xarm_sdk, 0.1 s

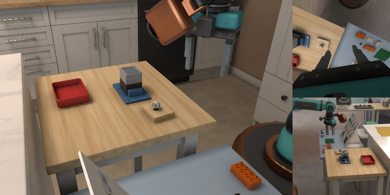R 619 84 158, 0 0 -100, -63 78 0, 68. Camera 928 533 378, -31 -82 -49, -94 35 1
arm.set_servo_cartesian([619.2, 83.8, 158.0, 179.7, 0.1, -141.2])
arm.set_gripper_position(529)

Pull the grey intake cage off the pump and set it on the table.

arm.set_servo_cartesian([653.8, 12.0, 142.7, 180.1, -0.2, -124.2])
